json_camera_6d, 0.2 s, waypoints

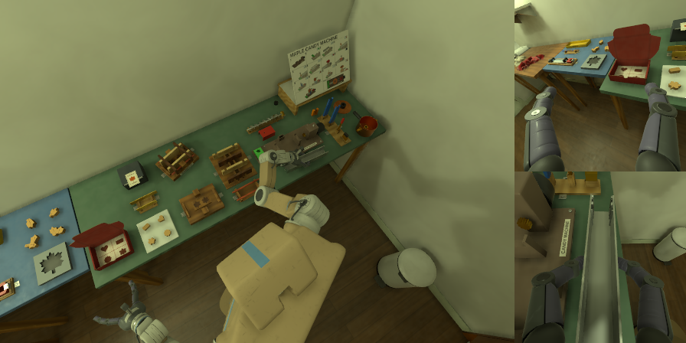R 273 -73 1425, 68 -2 73, 45 80 -39, 39, tips 0 -27 145, 0 28 146. L -531 482 943, -83 -21 51, 53 -59 61, 126, tips 0 75 146, 0 -74 147. Base. Camera 1303, 1 -45 -89
{"right": {"position": [0.273, -0.073, 1.425], "rotation": [0.580, -0.593, -0.558, 0.446, 0.805, -0.392], "gripper": 0.039, "thumb": [0.000, -0.027, 0.145], "index": [0.000, 0.028, 0.146]}, "left": {"position": [-0.531, 0.482, 0.943], "rotation": [-0.174, -0.776, -0.606, 0.526, -0.594, 0.609], "gripper": 0.126, "thumb": [0.000, 0.075, 0.146], "index": [0.000, -0.074, 0.147]}, "base": [0.000, 0.000, 0.000]}

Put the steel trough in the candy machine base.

{"right": {"position": [0.268, -0.080, 1.423], "rotation": [0.578, -0.598, -0.555, 0.449, 0.801, -0.396], "gripper": 0.024, "thumb": [0.000, 0.004, 0.131], "index": [0.000, -0.019, 0.121]}, "left": {"position": [-0.531, 0.482, 0.943], "rotation": [-0.174, -0.776, -0.606, 0.526, -0.594, 0.609], "gripper": 0.126, "thumb": [0.000, 0.075, 0.146], "index": [0.000, -0.074, 0.147]}, "base": [0.000, 0.001, -0.001]}
